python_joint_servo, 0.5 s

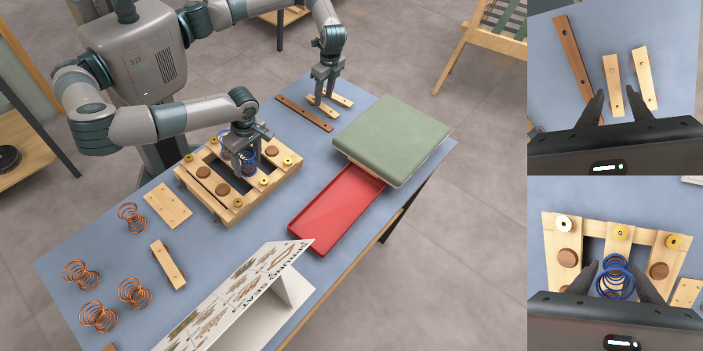R joints 110 14 -106 94 -71 79 75, 593 -3 942, 0 -1 -100, 0 -100 1, 74. L joints 104 68 -102 107 95 -90 -146, 546 440 909, 0 0 -100, 8 100 0, 50. Torso joints 611. Base. Camera 1087 -395 1771, -42 39 -82, 70 71 -2
right.servo_j([1.914, 0.251, -1.849, 1.635, -1.247, 1.375, 1.302])
right.gripper.move(0.074)
left.servo_j([1.821, 1.182, -1.773, 1.868, 1.665, -1.567, -2.544])
left.gripper.move(0.050)
torso.move(0.611)
base.move(0.000, 0.000, 0.000)

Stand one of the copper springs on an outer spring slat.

right.servo_j([2.073, 0.256, -1.756, 1.514, -1.088, 1.559, 1.206])
left.servo_j([1.820, 1.182, -1.774, 1.868, 1.664, -1.566, -2.544])
torso.move(0.612)
